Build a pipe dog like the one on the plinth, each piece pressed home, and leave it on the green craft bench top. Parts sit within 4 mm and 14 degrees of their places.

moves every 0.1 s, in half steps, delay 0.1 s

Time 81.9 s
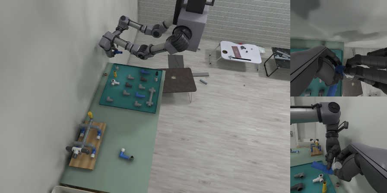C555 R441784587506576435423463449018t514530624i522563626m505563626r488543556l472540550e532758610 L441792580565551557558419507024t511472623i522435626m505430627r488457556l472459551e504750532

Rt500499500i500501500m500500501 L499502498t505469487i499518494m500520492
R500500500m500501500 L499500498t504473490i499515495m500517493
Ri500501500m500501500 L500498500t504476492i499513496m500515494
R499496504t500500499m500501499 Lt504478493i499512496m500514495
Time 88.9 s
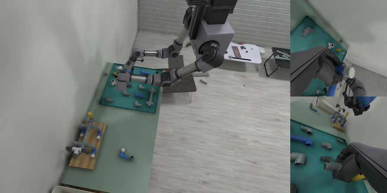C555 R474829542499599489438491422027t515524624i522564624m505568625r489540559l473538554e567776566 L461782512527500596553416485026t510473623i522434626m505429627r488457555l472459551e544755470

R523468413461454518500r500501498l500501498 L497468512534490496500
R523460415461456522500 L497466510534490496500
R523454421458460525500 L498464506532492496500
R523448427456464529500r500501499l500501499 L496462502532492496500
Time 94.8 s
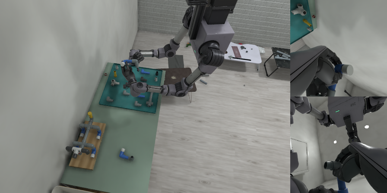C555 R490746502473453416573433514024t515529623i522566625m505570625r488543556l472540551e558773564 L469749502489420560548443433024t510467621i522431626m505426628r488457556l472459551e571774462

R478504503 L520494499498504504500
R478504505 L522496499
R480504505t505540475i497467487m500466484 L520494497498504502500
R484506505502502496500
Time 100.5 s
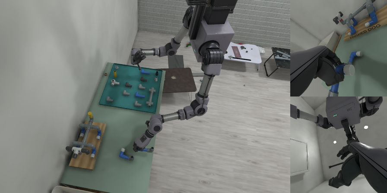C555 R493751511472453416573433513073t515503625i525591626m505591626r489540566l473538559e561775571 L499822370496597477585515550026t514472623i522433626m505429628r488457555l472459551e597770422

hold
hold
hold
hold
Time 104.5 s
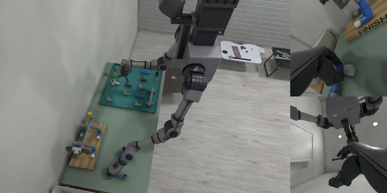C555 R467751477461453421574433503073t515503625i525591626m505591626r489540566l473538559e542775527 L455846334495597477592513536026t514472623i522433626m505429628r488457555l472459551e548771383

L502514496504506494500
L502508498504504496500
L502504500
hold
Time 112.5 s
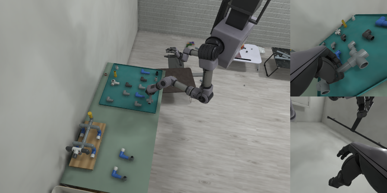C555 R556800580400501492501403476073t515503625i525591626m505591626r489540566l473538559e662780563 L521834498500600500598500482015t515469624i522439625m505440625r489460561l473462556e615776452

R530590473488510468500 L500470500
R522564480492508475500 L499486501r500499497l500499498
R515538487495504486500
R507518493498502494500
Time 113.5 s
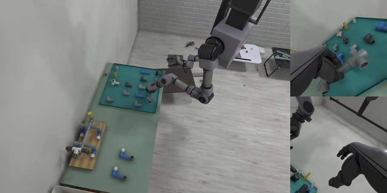C555 R563819575403523499477404485073t515503625i525591626m505591626r489540566l473538559e670780555 L522828498500600500598500482015t515469624i522439625m505440626r488458556l472460551e615776450

L500498500 B499510514
B498518525
B497526536
B496533545
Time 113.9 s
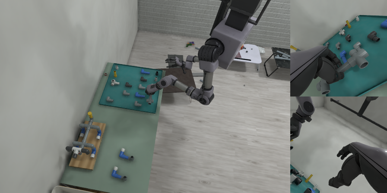C555 R558819569403523495478404484073t515503625i525591626m505591626r489540566l473538559e666780553 L520828490500600500599500485015t515469624i522439625m505440626r488457556l472460550e615776446

B496538553
B495544561
B493548567
B492551572
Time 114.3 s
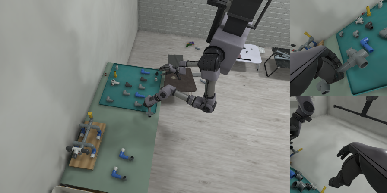C555 R542819541405523480481404481073t515503625i525591626m505591626r489540566l473538559e651780542 L516828457500600500600500501015t515469624i522439625m505440626r488457556l472460550e617776429

B492553576
B492557580
B491558581
B491557580
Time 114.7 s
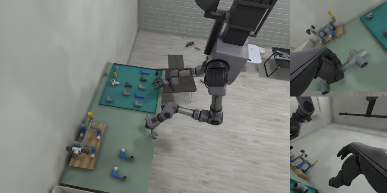C555 R526819497412523459485404477073t515503625i525591626m505591626r489540566l473538559e632780523 L520828409500600501597500524015t515469624i522439625m505440626r488457556l472460550e625776404

B491556580
B492554576
B493551571
B494546565
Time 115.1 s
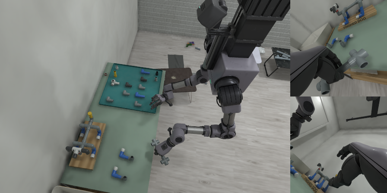C555 R522819447424523439491404475073t515503625i525591626m505591626r489540566l473538559e618780498 L537828361500600501589500546015t515469624i522439625m505440626r488457556l472460550e639776382

B494541558
B495536550
B496530542
B498523532
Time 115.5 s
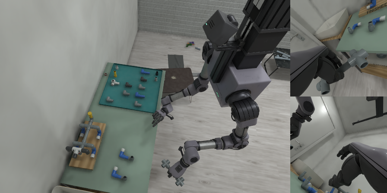C555 R527819407437523426496404473073t515503625i525591626m505591626r489540566l473538559e611780474 L558828326500600500578500562015t515469624i522439625m505440626r488457556l472460550e656776365

B499516523
B499509513
hold
hold
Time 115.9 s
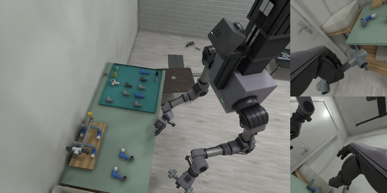C555 R530819396442523422498404473073t515503625i525591626m505591626r489540566l473538559e610780469 L566828316500600500574500567015t515469624i522439625m505440626r488457556l472460550e660776362

hold
hold
Lt504478492m500512494
hold
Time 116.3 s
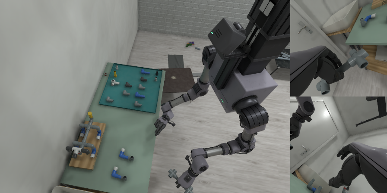C555 R529819396441523422498404473073t515503625i525591626m505591626r489540566l473538559e610780469 L565828317500600500575500567015t515469624i522439625m505440626r488457556l472460550e660776362

hold
L494500501504496503500
L485500505509492506500
L472500509517486509500
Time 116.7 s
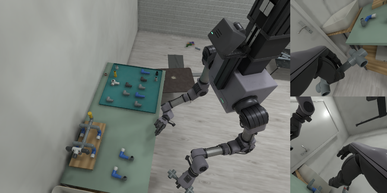C555 R529819396442523422498404473073t515503625i525591626m505591626r489540566l473538559e610780469 L565828317499600501574500567014t516469624i522439625m505440625r488457556l472460550e659776362

L461500513524480513500
L446500518533472519500t501478493
L435496522539466522500
L428492525545464521500
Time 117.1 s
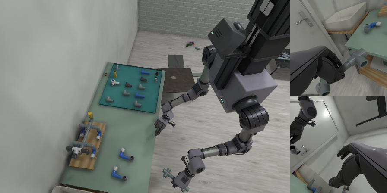C555 R529819396441523422498404473073t515503625i525591626m505591626r489540566l473538559e610780469 L556829320488598518563494577014t516469624i522439625m505440625r488457556l472460550e654778361

L426490526547464521500
L426492524547464519500
L424494524550464518500
L424498522548464515500
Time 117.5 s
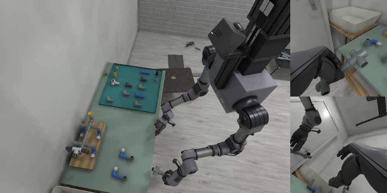C555 R529819396441523422498404473073t515503625i525591626m505591626r489540566l473538559e610780469 L537826328462581546540470586015t515469625i522439625m505440625r488457556l472460550e640780360

L425500520548464515500
L425504520550464514500
L427506521551464512500
L427504519551464510500
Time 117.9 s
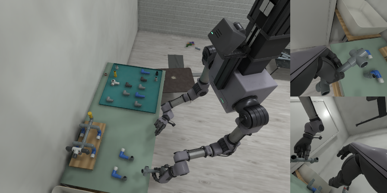C555 R530819396441523422498404473073t515503625i525591626m505591626r489540566l473538559e610780469 L520826333440556558522442578015t515469625i522439625m505440625r488457556l472460550e628780359

L430500517551466508500
L430498517552466506500
L432496515552466504500
L434496516553466502500
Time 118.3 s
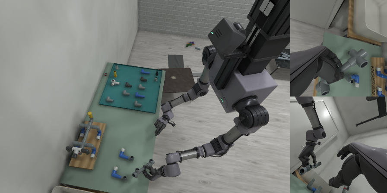C555 R529819396441523422498404473073t515503625i525591626m505591626r489540566l473538559e610780469 L503825337423529557509417554015t515469625i522439625m505440625r488457556l472460550e616778358

L438496515553466502500
L440494515551468500500
L444496514549470499500
L451502511543474498500
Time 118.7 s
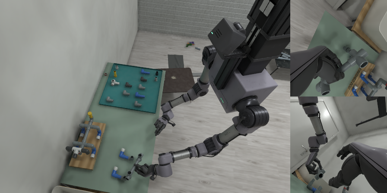C555 R530819396441523422498404473073t515503625i525591626m505591626r489540566l473538559e610780469 L489823339410508543501402519015t515469625i522439625m505440625r488457556l472460550e605775358

L464512509533480498500
L477516506523488498500
L489518504513492498500
L496516501506496499500
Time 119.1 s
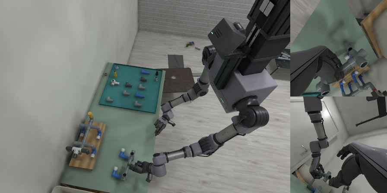C555 R529819396441523422498404473073t515503625i525591626m505591626r489540566l473538559e610780469 L482825341405500532499400498015t515469625i522439625m505440625r488457556l472460550e600773357

L500514502
hold
hold
hold
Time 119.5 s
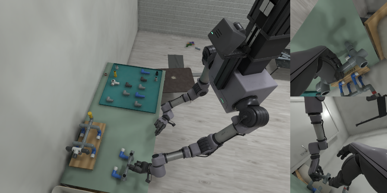C555 R529819396441523422498404473073t515503625i525591626m505591626r489540566l473538559e610780469 L482828341405500530499400495015t515469625i522439625m505440625r488457556l472460550e598773356

L500504500496502499500
L500508498494502499500t501478492
L500512498494502501500
L500514498494502501500
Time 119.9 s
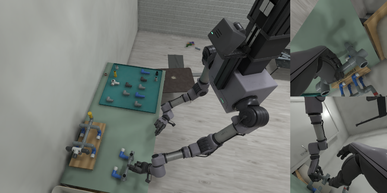C555 R529819396442523422498404473073t515503625i525591626m505591626r489540566l473538559e610780469 L482829340405501531498400498015t515469625i522439625m505440625r488457556l472460550e598772356

L500512500
L500506500
L500504500
hold
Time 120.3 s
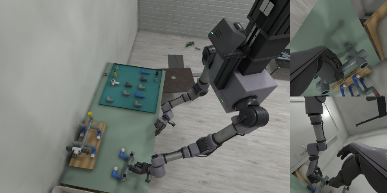C555 R529819396441523422498404473073t515503625i525591626m505591626r489540566l473538559e610780469 L482831340405501532499400500015t514469624i522439625m505440625r488457556l472460550e597772356

hold
hold
L500500502502502498500
L501504504503502496500
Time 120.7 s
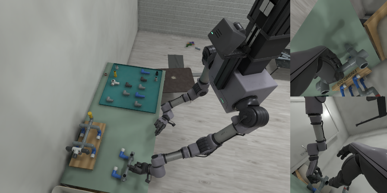C555 R529819396442523422498404473073t515503625i525591626m505591626r489540566l473538559e610780469 L482831341405502532498400499015t514469624i522439625m505440625r488457556l472460550e596772356

L502508502
L501512504498500500500
L500512502496500501500
L500510500496500501500
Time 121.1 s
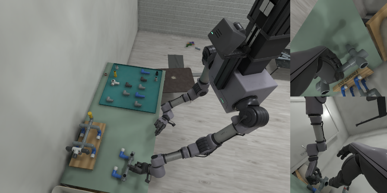C555 R529819396441523422498404473073t515503625i525591626m505591626r489540566l473538559e610780469 L482833341406503533497400500015t514469624i522439625m505440625r488457556l472460550e596772356

L498504500496500501500
hold
L500500500500500500500
hold
Lt503483495i499509497m500509496
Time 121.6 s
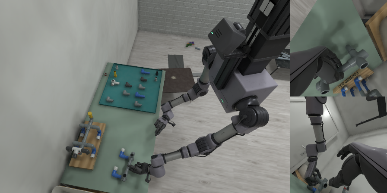C555 R529819396442523422498404473073t515503625i525591626m505591626r489540566l473538559e610780469 L482834341405503533498400502015t514469624i522439625m505440625r488457556l472460550e595771356

Lt501494499i500503499m500503499
Lt500501500i500499500m500499500
hold
Li500499500m500499500
Lt500500499i500499500m500499500
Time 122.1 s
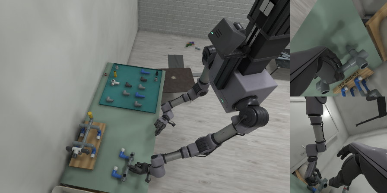C555 R529819396442523422498404473073t515503625i525591626m505591626r489540566l473538559e610780469 L482834341405503533498400502018t514471625i522438626m505438625r488457556l472460550e595771356

Lt500503500i500497500m500497500
L502502500t500506500i501493500m500493500r500501503l500501502
L507502497t500509500i501491500m500490500r500502506l500501504
L520500492t501510500i501489500m500489500r500502508l500501504
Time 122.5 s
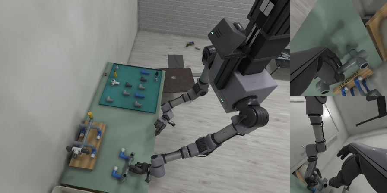C555 R529819396441523422498404473073t515503625i525591626m505591626r489540566l473538559e610780469 L482834341406503533498400502027t514475625i522433626m505433625r488458557l472460551e595771356

L535500486t501510500i501489500m500489500l500501505
L548498483496504501500t501509500i501490500m500490500r500501504l500501504
L550492481489510504500l500501504
L538484485480518506500t500503500r500500502l500501503
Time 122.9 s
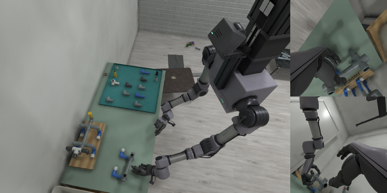C555 R529819396442523422498404473073t515503625i525591626m505591626r489540566l473538559e610780469 L490834338406503534498400504051t515487625i523420626m505420626r489460565l473462557e603775355

L520480494472526509500
L500476500464534509500
L489474502457538512500
L485472501453540513500
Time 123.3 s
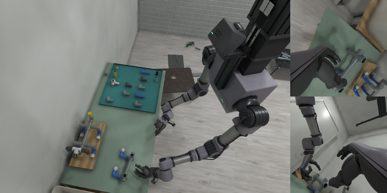C555 R529819396442523422498404473073t515503625i525591626m505591626r489540566l473538559e610780469 L494829338417509555510405530055t515489625i524419626m505418625r489460566l473463560e608776353

L487474502453542511500
L491478502455542510500
L492476500455542512500
L494478499455540512500
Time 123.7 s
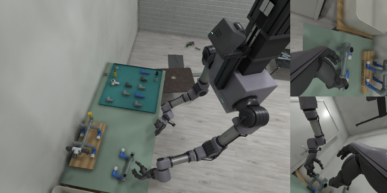C555 R529819396441523422498404473073t515503625i525591626m505591626r489540566l473538559e610780469 L492824339436525572531422554055t515489625i524419626m505418625r489460566l473463560e605775352

L494480499455542512500
L494480497457542510500
L495480493455542512500
L498482491455542510500
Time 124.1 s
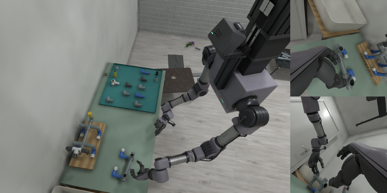C555 R529819396441523422498404473073t515503625i525591626m505591626r489540566l473538559e610780469 L492821338454543578552442563055t515489625i524418626m505418625r489460566l473463560e602774351

L500482492455544510500
L500482490455542510500
L500482488455544510500
L501482486458544508500
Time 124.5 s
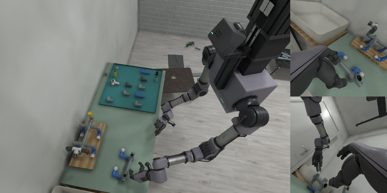C555 R529819396442523422498404473073t515503625i525591626m505591626r489540566l473538559e610780469 L493818336474567570575468558055t515489625i524418626m505418625r489460566l473463560e599772349

L499482482458542508500
L502482480456544508500
L502480478456544506500
L503480476456544506500
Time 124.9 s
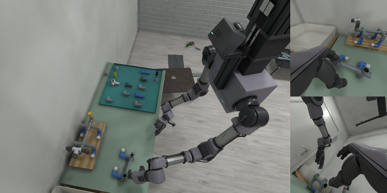C555 R529819396441523422498404473073t515503625i525591626m505591626r489540566l473538559e610780469 L494815330492588548594491533055t515489625i524418626m505418625r489460566l473463560e595770347

L501478474456544506500
L501478472456544504500
L501478472458544504500
L501478474463540503500
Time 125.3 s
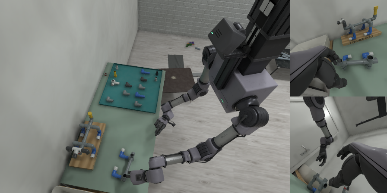C555 R529819396441523422498404473073t515503625i525591626m505591626r489540566l473538559e610780469 L494811324499598522600500506055t515489625i524418626m505418625r489460566l473463560e593769346

L501480476467536502500
L499486484477526502500
L500490488485516501500
hold
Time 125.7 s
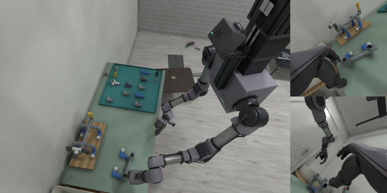C555 R529819396441523422498404473073t515503625i525591626m505591626r489540566l473538559e610780469 L494807319500600501599500483055t515489625i524418626m505418625r489460566l473463560e591767345

hold
L500500502500500500500
hold
B501500499
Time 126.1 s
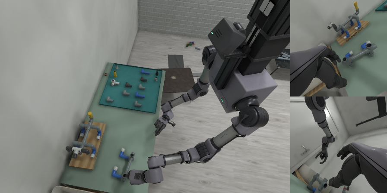C555 R529819396442523422498404473073t515503625i525591626m505591626r489540566l473538559e610780469 L495807318500600499598500481055t515489625i524418626m505418625r489460566l473463560e591767345

B505505489
L498500500 B513513472
B521520458
B523521457
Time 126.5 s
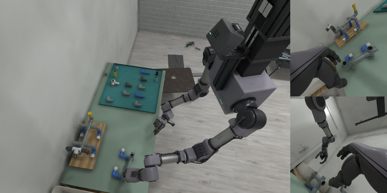C555 R526819398437523426496404473073t515503625i525591626m505591626r489540566l473538559e610780467 L487807322500600499597500476055t515489625i524418626m505418625r489460566l473463560e586767344

B517516467
B508508483
hold
hold
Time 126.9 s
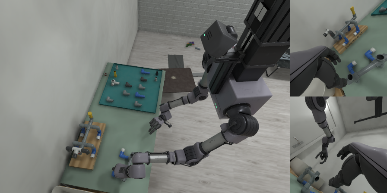C555 R519819399432523431494404474073t515503625i525591626m505591626r489540566l473538559e609780461 L474807327500600499595500468055t515488625i524418626m505418625r489460566l473463560e573767340

hold
hold
hold
hold
L500514500
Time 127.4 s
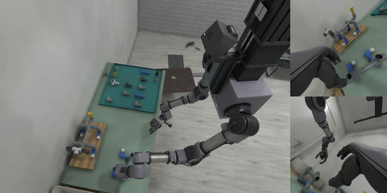C555 R520819399432523431494404474073t515503625i525591626m505591626r489540566l473538559e610780461 L475807327500600499595500468055t515488625i524418626m505418625r489460566l473463560e573767340

L500528500
L500540500
L500546498
L502544498
